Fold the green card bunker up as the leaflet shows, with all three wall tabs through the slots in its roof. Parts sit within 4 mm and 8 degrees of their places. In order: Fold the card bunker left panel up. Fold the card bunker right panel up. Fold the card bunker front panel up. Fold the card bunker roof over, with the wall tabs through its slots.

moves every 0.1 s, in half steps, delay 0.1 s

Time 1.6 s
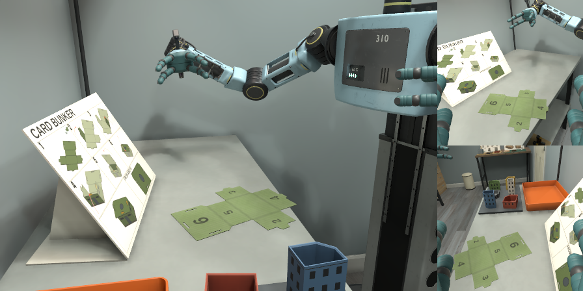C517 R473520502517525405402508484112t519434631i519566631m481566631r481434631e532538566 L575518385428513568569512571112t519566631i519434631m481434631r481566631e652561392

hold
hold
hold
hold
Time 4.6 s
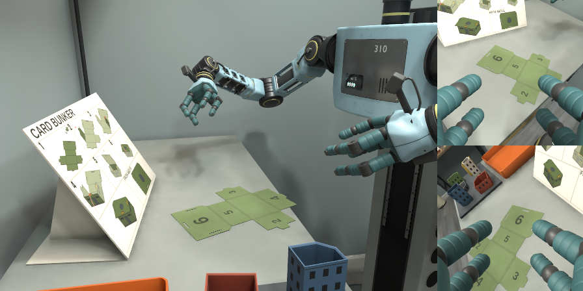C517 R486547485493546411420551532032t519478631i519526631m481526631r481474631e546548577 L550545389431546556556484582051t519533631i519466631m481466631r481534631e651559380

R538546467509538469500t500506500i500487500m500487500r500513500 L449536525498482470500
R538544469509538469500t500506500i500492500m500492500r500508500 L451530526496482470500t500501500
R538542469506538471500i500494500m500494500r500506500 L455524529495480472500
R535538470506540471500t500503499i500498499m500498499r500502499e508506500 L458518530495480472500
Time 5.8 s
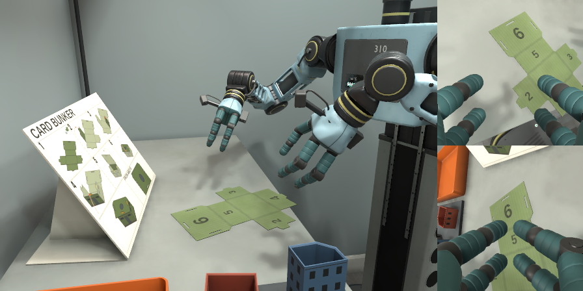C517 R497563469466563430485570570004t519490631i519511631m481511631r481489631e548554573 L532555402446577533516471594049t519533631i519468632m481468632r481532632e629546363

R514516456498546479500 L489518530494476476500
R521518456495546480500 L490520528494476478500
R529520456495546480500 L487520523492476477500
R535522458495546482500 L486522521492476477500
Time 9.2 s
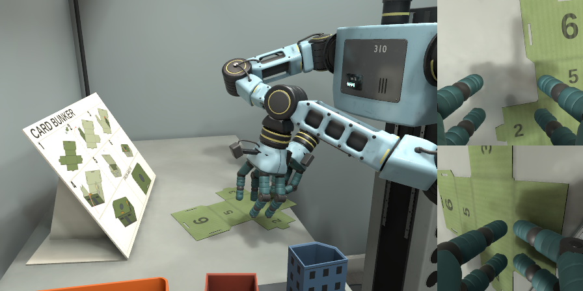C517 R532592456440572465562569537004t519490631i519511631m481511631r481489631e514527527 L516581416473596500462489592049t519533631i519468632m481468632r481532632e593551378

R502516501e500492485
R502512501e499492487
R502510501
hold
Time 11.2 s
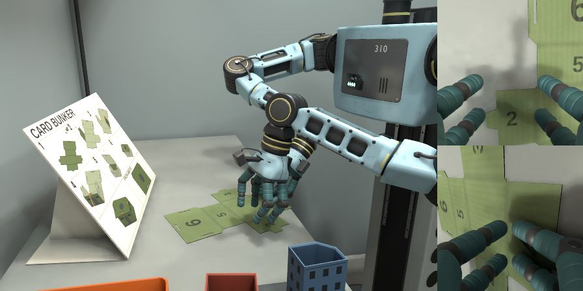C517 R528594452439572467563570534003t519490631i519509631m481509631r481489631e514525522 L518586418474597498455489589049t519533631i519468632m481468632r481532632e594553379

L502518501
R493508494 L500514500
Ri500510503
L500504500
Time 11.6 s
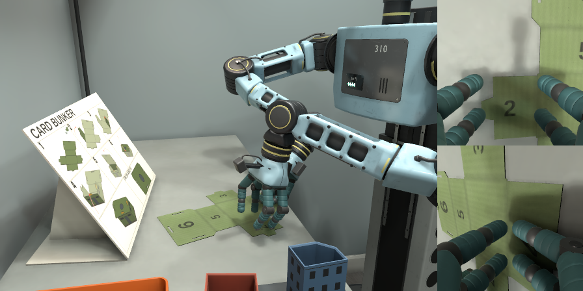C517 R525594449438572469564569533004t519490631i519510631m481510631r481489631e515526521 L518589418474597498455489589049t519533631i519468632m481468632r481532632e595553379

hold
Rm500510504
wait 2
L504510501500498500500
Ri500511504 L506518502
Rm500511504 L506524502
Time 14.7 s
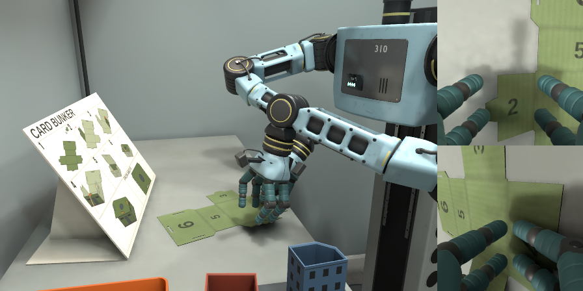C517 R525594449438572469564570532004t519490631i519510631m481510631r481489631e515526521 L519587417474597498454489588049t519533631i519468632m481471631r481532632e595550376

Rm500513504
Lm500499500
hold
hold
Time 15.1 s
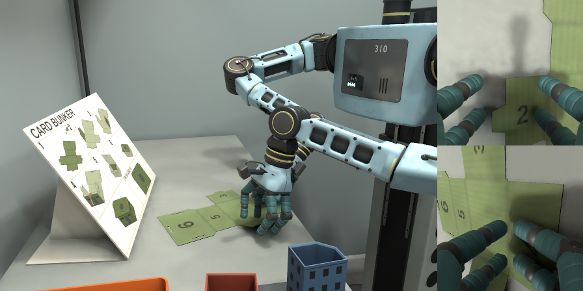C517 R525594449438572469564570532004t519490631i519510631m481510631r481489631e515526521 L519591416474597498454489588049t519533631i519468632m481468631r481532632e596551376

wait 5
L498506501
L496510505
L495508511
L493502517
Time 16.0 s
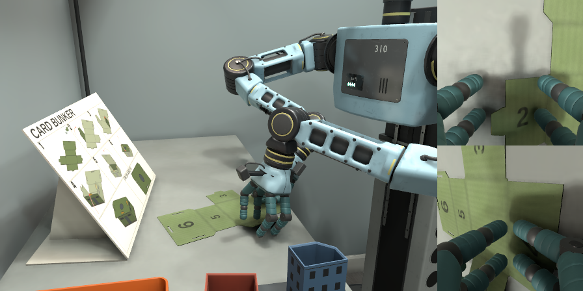C517 R525594449438572469564570532004t519490631i519510631m481510631r481489631e515526521 L519592416474597498454490588049t519533631i519468632m481468631r481532632e596552376

R500508500m500512503 L491486518501502502500
L490472520t500499500i500502499m500501500r500498499
L489458524508502502500m500502500
L486450529512500501500t500497500i500503500m500503500r500497500
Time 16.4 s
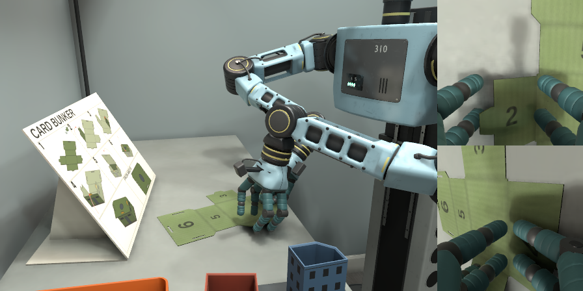C517 R525594449438572469564570532004t519490631i519511631m481510631r481489631e515526521 L518590419473596499454489588048t519532631i519469631m481468631r481531631e595552377

R500506500 L482450536516500502500t500499500i500502500m500502500r500498500
L478456542516500502500t500499500m500502500
Ri500511503 L480466542516502502500t500499500i500502500m500502500r500498500
L480474540515502504500
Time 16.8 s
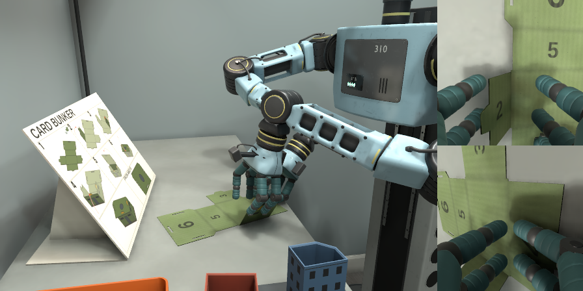C517 R525594449438572469564570532005t519490631i519511631m481511631r481489631e515526521 L515583425472596506455481587044t519531631i519471631m481469631r481529631e591550379

L480484540515502504500e485508523
R500506500 L480494542515500504500t500499500m500502500
L478504542518500503500t500499500i500501500r500499500
Rm500511503 L479512540518500503500m500502500
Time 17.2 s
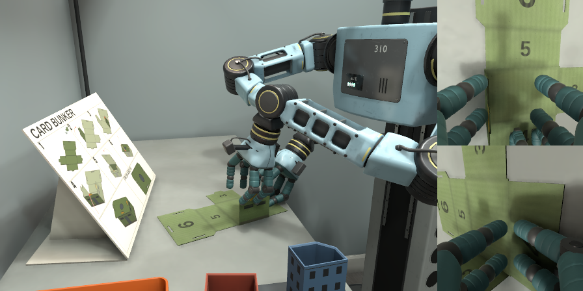C517 R525594449438572469564570532005t519490631i519511631m481511631r481489631e515525521 L511581431470595514456473586042t519530631i519472631m481471631r481528631e588551382

Ri500510503 L482520536516502502500t500499500i500502500r500498500
R500506500 L484526535512502503500t500499500m500502500
Ri500509503m500510503 L488528530t500499500
L489530524t500498500i500501500m500502500r500499500
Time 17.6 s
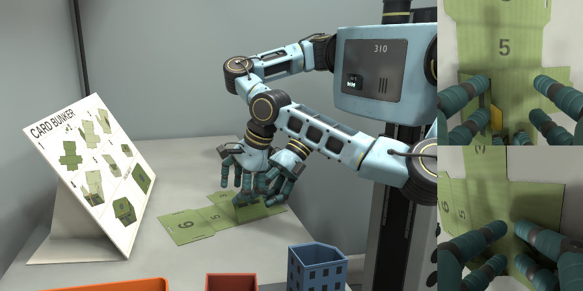C517 R525594449438572469564570532005t519490631i519511631m481511631r481489631e515525521 L508584437470593522457466584039t519529631i519473631m481472631r481527631e587553386

L490528520i500501500r500499500
Ri500509502 L494528515i500501500r500499500
Ri500508502m500509503 L495526511t500499500i500502500m500502500r500498500
L498524508t500499500
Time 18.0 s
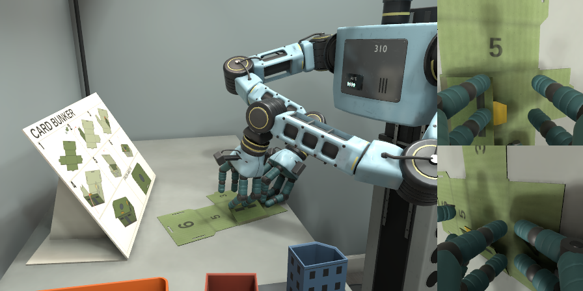C517 R525594449438572469564570532005t519490631i519512631m481511631r481489631e515525521 L506588440469592522457465583037t519527631i519474631m481473631r481526631e586554388

Lt500499500
Lt500498500i500501500m500502500r500499500
Rm500509503 Li500501500r500499500
Ri500507503m500508503 L499502502i500501500r500499500
Ri500507502 Lt500499500i500499500m500501500r500501500
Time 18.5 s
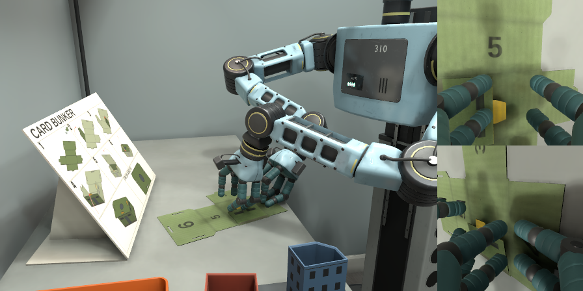C517 R525594449438572468564570533005t519490631i519511631m481511632r481489631e515525521 L506590441469592522457465583033t519525631i519476631m481475631r481524631e586555389

Rm500508502 Li500499500r500501500
hold
Ri500507502 L499502502
R500504500
Lm500501500
Rm500508502
Ri500506502 L499502502
Rm500507502
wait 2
L499502502
Ri500505502
Rm500506502
L499502502
hold
L499502504
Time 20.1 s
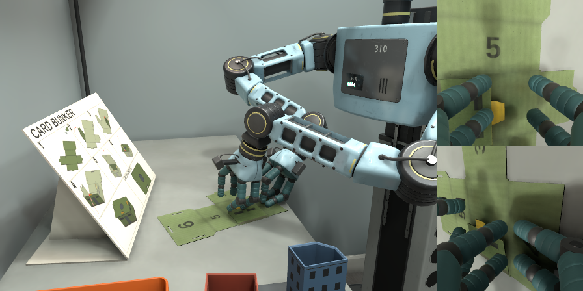C517 R525594449438572469564570532005t519490631i519511631m481511631r481489631e515525521 L506590441469592522457466583033t519524631i519475631m481476631r481525631e586555389

Ri500505502
hold
Ri500504502 L501500502
Rm500505503 L502492501
L503484497m500501501
Rm500505502 L505472489
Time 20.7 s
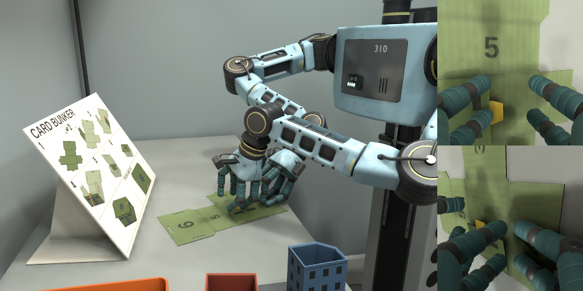C517 R525594449438572469564569533004t519490631i519511631m481511631r481489631e515525521 L506590442469592522457465583033t519524631i519475631m481476631r481525631e586555389

L509464482m500499500
Ri500505501 L513462475m500499500
L517464469
L521480460
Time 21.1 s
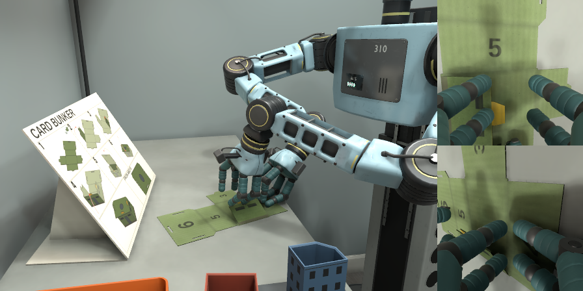C517 R525594449438572469564569533004t519490631i519510632m481510632r481489631e515525521 L507586439469592522457465583033t519524631i519475631m481476631r481525631e586554387

L526498451
L531512442e545508467
L534516439
Ri500504501 L530510446
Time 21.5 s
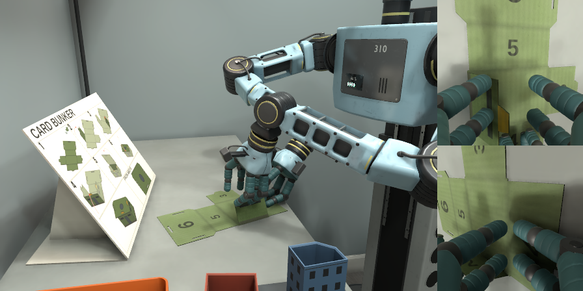C517 R525594449438572468564569533004t519490631i519511631m481510631r481489631e515525521 L510584432469592523457465583033t519524631i519475631m481476631r481525631e591553382

Rm500506501 L522502458
L514496471
L510494480
L508496486
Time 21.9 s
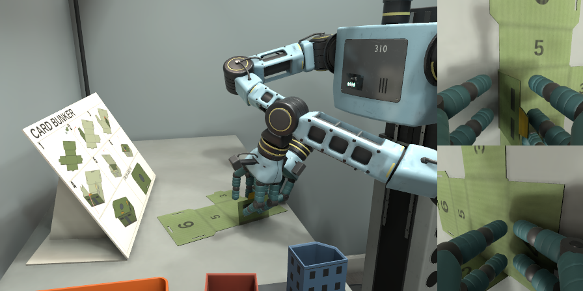C517 R525594449438572469564569533004t519490631i519511631m481510631r481489631e515525521 L514585425469592523457465583033t519524631i519475631m481476631r481525631e597553378

hold
L505498495
hold
Rm500505502
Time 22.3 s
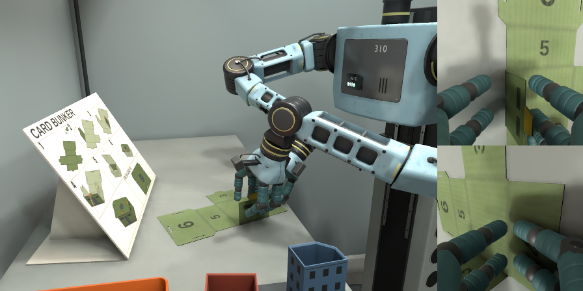C517 R525594449438572469564569533004t519490631i519511631m481511631r481489631e515525521 L515584423469592523457465583033t519524631i519475631m481476631r481525631e598553377

hold
Ri500504502
hold
hold
hold
Rm500505502
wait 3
L502500499
hold
hold
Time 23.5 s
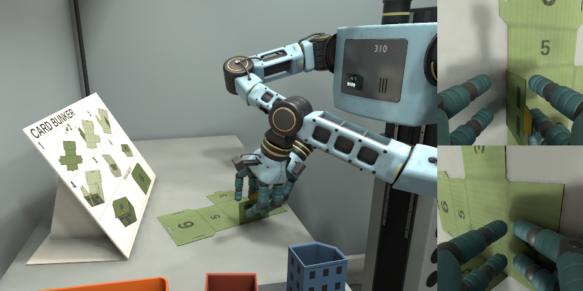C517 R525594449438572469564569533004t519490631i519510631m481510631r481489631e515525521 L515584423469592523457465583033t519524631i519475631m481476631r481525631e598553377

hold
hold
R498498499 L499496504
R496490499 L497490510500498500500
R494482498m500505502 L498478516502494501500
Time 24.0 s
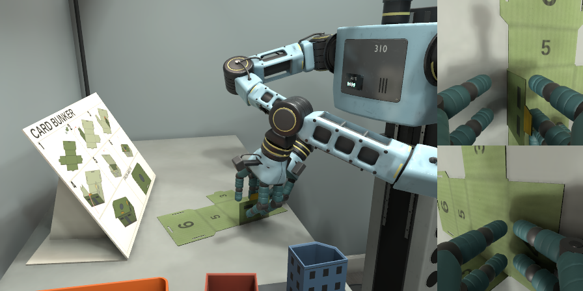C517 R525594449438572469564569533005t519490631i519511631m481511631r481489631e515525521 L515584423469592523457465583033t519524631i519475631m481476631r481525631e598553376

R492474498502498501500t500494500i500509501m500510502r500495500 L503464519503488503500t500494500i500506500m500507500r500494500
R491470504506488502500t500482500i500516499m500517499r500483500e492466512 L511452520505480505500t500488500i500512500m500513500r500488500
R489470509514474502500t500478500i500518499m500518499r500479500 L524448519506472508500t500488500i500512500m500513500r500488500
R485474517518464501500m500513498 L534458518506466510500t500495500i500510500m500506500r500490500
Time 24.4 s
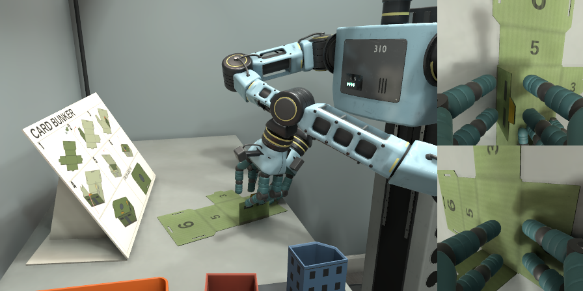C517 R523590449439572468563569536026t519480632i519522632m481523633r481481632e514523522 L516579425466591522452463579019t519517631i519482631m481483632r481518631e597553377

R481478522523460500500 L544474521507462510500t500496500i500505500m500504500r500495500
R474484528523458500500i500503499m500502499 L548488522507458510500t500498500i500501500m500503499r500499500
R471488531523458500500 L552496523509458511500i500500499r500500499
R465490536523456500500 L554500521509456511500i500502499m500503499r500498499
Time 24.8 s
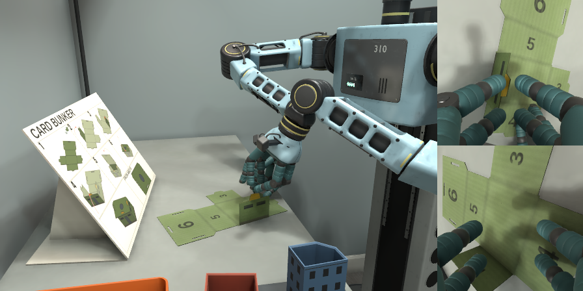C517 R520587452446576464553564556049t519467631i519532631m481532631r481468631e512515529 L522574428457588517439457567007t519511631i519488631m481489631r481512631e601554376

R463492537523456498500 L554502523509456511500t500499500i500501500m500501500r500498500
R461492537525456499500e509446557 L549504524509456511500
R461492535523458500500e511448549 L541506526509456511500r500500501
R463494529523458500500e511460543 L527510528509458511500m500499500
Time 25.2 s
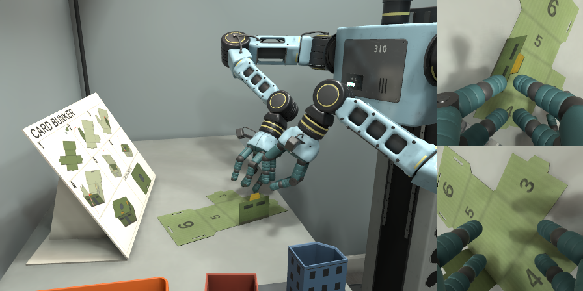C517 R514586457455581463537555575049t519467631i519532631m481532631r481468631e513507539 L529575431448585510428450548005t519510631i519489631m481490631r481510631e608558377

R464496523523458500500e510476540 L514514531509458511500e497520524
R466500517523458500500e509482527 L505516535509458511500e480510519
R466500509523458500500e505488518 L500518537509456511500e451478497
R469500506523456500500e504492509 L498520537509456511500e423444478
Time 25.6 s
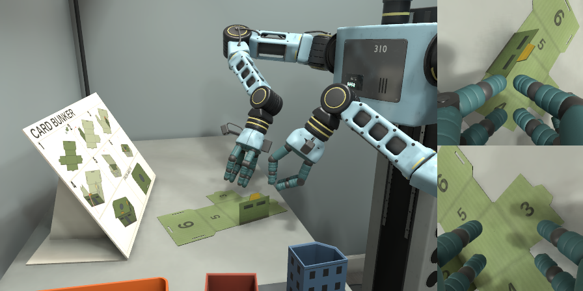C517 R509586461463585464519545587049t519467631i519532631m481532631r481468631e514502546 L531577436442581501422444528005t519510631i519489631m481490631r481511631e609562381

R468500502523456500500e502492501 L499522535509456511500e406420474
R470500502523456500500e501496498 L497524532509456511500e399414484
R470502502523456500500e499500496 L496524530509456511500e401424505
R472502503523456500500 L496524530509456511500e408438524
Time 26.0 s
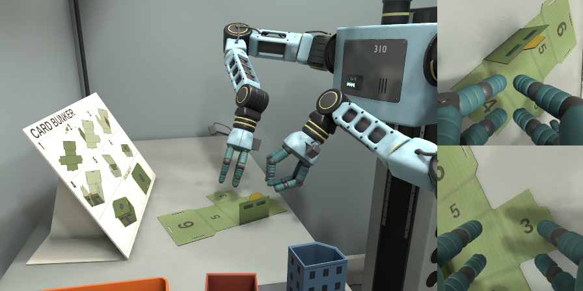C517 R504586461471590467497534594049t519467631i519532631m481532631r481468631e515500547 L531580442437577491422438507005t519510631i519489631m481489631r481511631e596553378

R475506501523456500500 L494524529507456510500e418454539
R476508497523456500500 L488528528509456511500e430468549
R478510496522458502500 L484534527509456511500e441480556
R480512497520462502500 L480538521509460511500e454490554
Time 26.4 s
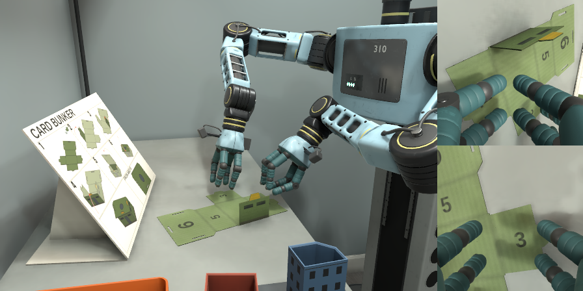C517 R499587461479594472475522594049t519467631i519532631m481532631r481468631e514499544 L529585446436574479427433486005t519510631i519489631m481489631r481511631e582545382

R482512497518466501500 L480538519508466508500e463496550
R487510496516472500500 L482532514507472506500e474502541
R490506497512478501500 L487526511505480505500e483504531
L492516506503488503500e491502518
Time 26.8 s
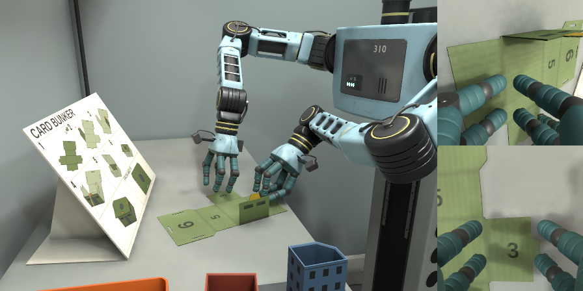C517 R496589461483596478458513590049t519467631i519532631m481532631r481468631e514499540 L525590449438572470434431470005t519510631i519489631m481489631r481511631e576544390

hold
hold
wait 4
L504498499
hold
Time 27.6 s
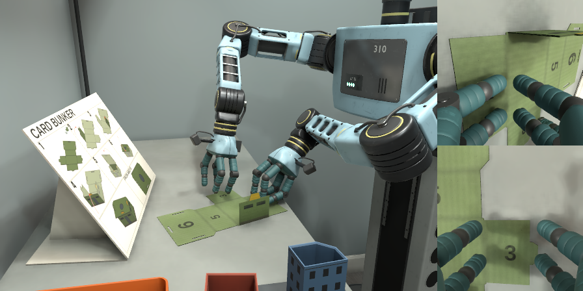C517 R496590461483596480454511588049t519467631i519532631m481532631r481468631e514499538 L524592449438572468436431467005t519510631i519489631m481489631r481511631e574544393

hold
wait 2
R502504501500498500500 L502506501500498500500
R502508501 L503512503e495494505
R502512499 L503516503e490490506
